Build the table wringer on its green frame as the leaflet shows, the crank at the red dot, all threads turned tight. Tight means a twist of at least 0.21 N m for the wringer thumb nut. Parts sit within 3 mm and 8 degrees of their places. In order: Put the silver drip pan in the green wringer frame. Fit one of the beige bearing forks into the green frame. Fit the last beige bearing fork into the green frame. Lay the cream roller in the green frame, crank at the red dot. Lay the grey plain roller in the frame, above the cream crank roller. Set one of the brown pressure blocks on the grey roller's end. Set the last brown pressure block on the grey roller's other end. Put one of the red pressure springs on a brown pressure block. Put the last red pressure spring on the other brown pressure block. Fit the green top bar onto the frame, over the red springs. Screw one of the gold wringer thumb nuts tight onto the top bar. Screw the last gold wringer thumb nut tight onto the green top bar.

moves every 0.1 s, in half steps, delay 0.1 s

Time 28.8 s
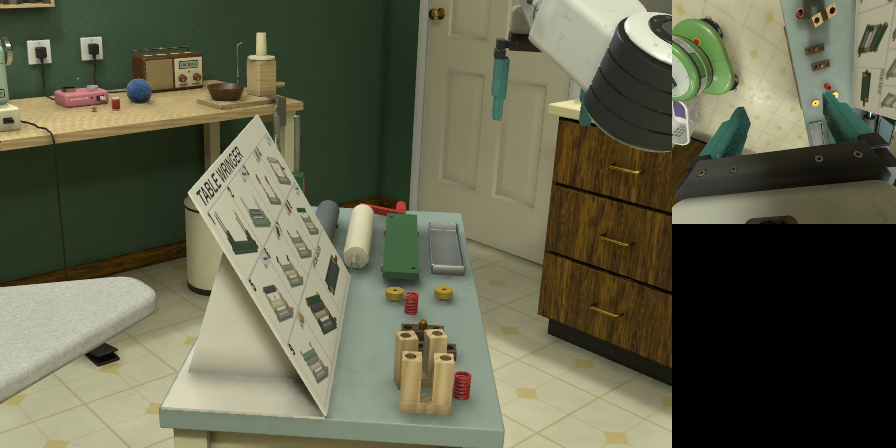C519 R564553503498600499401498515094e568529429

hold
B502498498
B507493492
B513485485
B518478478
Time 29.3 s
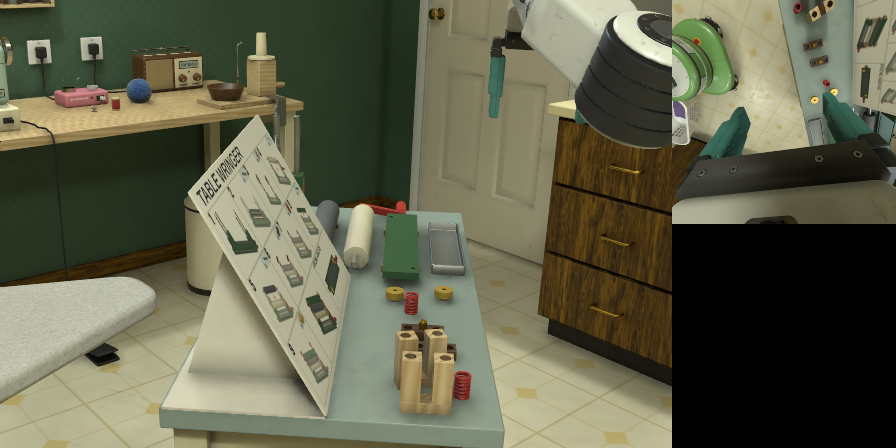C519 R563553508498600499401498516094e567529432

B523471471
B528466465
B532462461
B534459458
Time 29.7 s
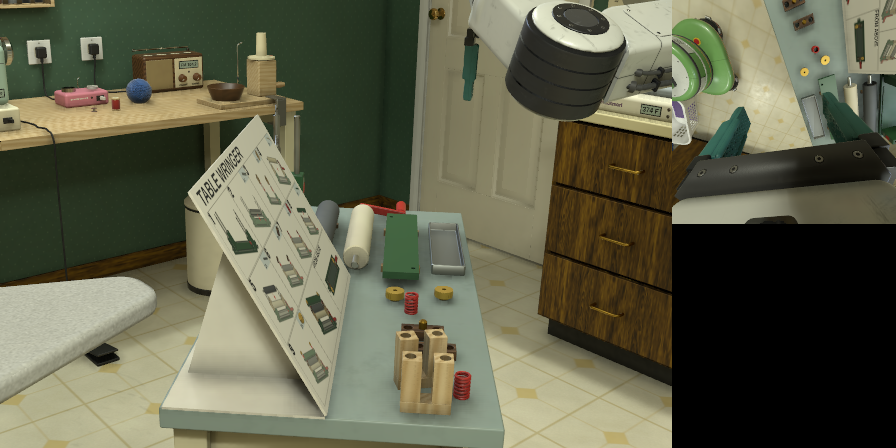C519 R559553539498600499403498526094e557529460

B535457456
B535457456
B535458457
B533460459
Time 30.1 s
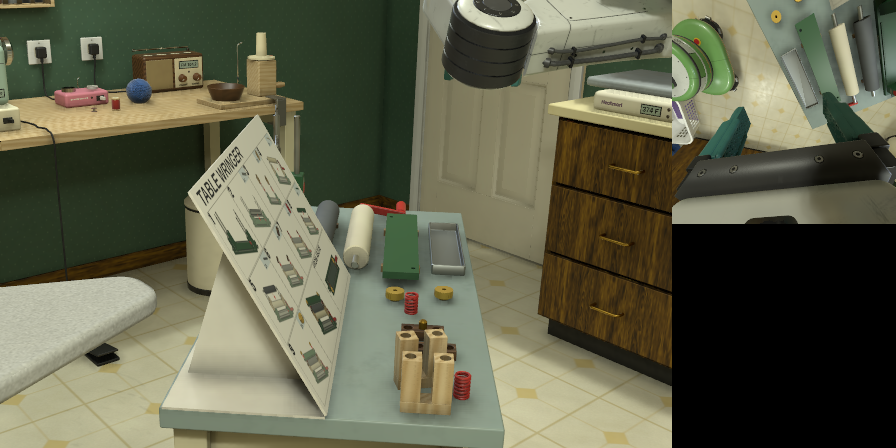C519 R559553588498600499408498540094e544529515

B529464463
B525469468
B521475475
B516482482
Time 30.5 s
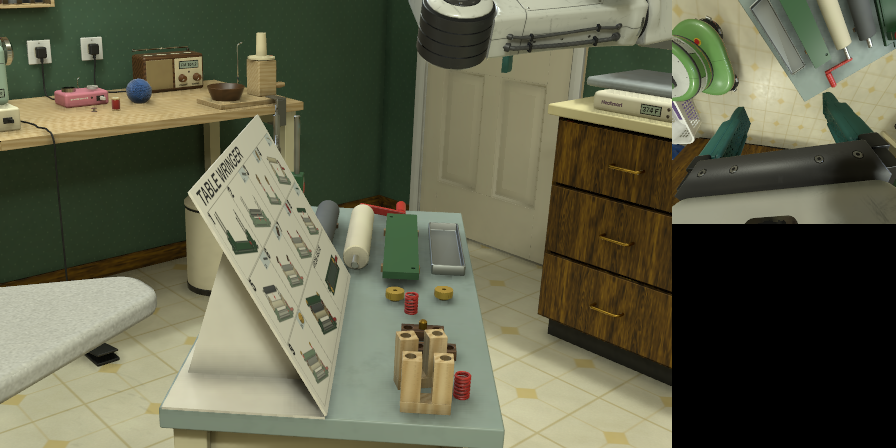C519 R563553620498600499413498549094e541529549

B509490489
hold
hold
hold
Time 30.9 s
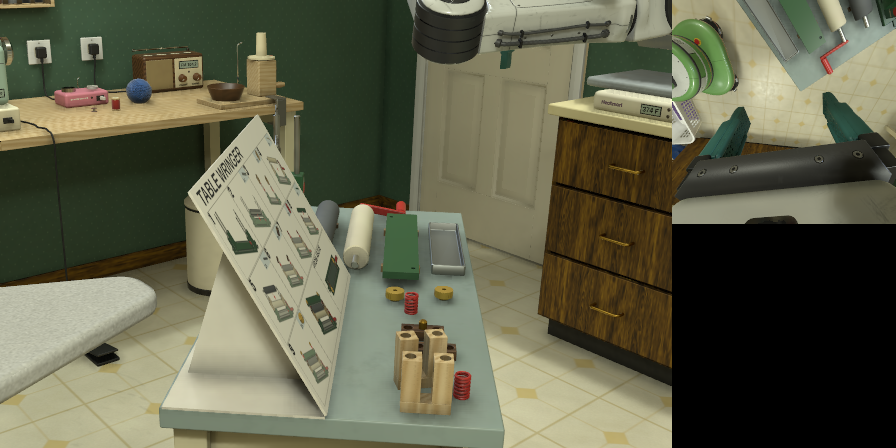C519 R564553625498600499414498550094e541529555

hold
R497512493500498500476e504496486
R494530484500494500500e510500466
R488554471500488500500e519508441
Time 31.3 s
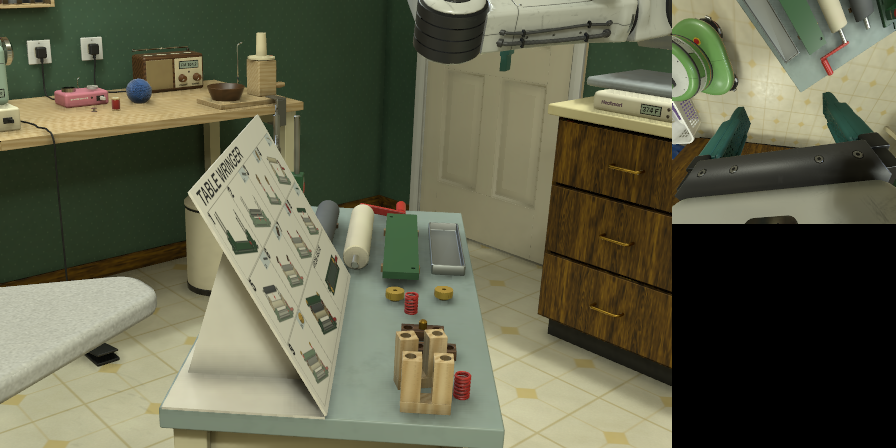C519 R563555624498600499413498549094e541529554

R482574462501482498500e529516426
R477588454501478498500e537512414
R477594451501478498500e541510415
R476594449500478500500e543512423
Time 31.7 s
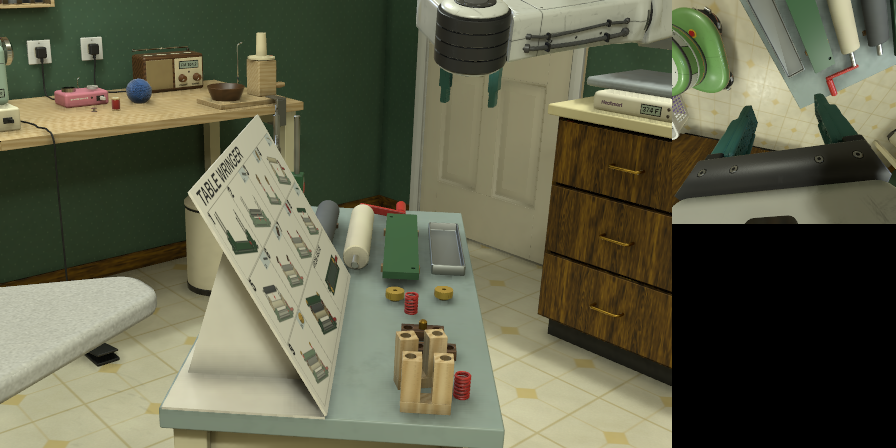C519 R559572616499600499407499537070e547531539

R477596451500478500500e541514436
R477596451501478498500e544526443
R478594453501478498500e546542451
R479592455500480500500e545548456
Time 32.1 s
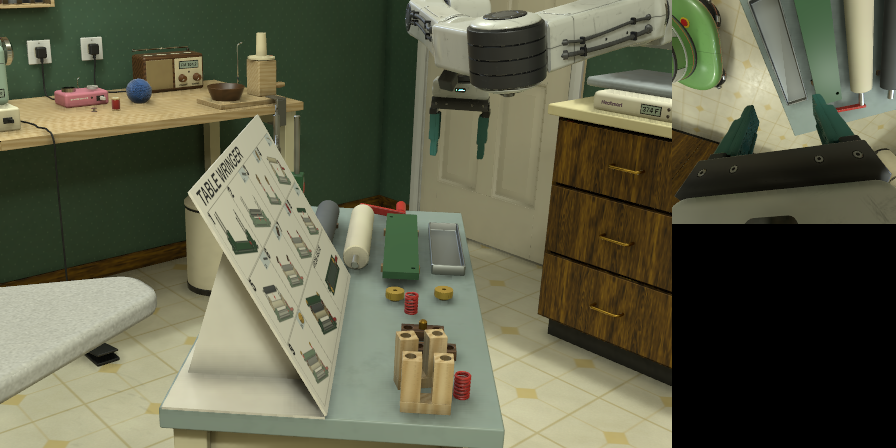C519 R554593605500600499402500521070e556535525

R480586461500482500500e542544465
R485564471500486500500
R492540483500490500500
R498518492
